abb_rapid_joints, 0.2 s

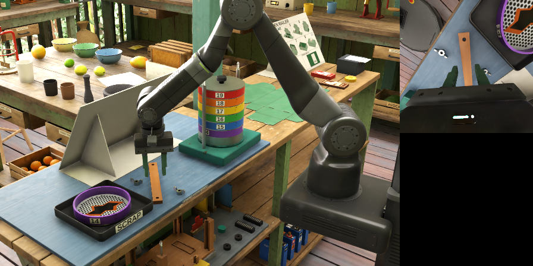R joints -32 47 85 0 48 81, 533 218 78, 0 -1 -100, 75 66 -1, 41. Torso joints 528. Camera -261 1218 796, 49 -77 -42, -84 -54 0
MoveAbsJ [-32.0,46.9,84.8,-0.3,48.5,81.2], vmax, fine, tool0;
g_MoveTo 40.8;
Set_torso [527.8];

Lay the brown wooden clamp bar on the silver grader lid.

MoveAbsJ [-32.0,48.4,85.2,-0.3,46.6,81.2], vmax, fine, tool0;
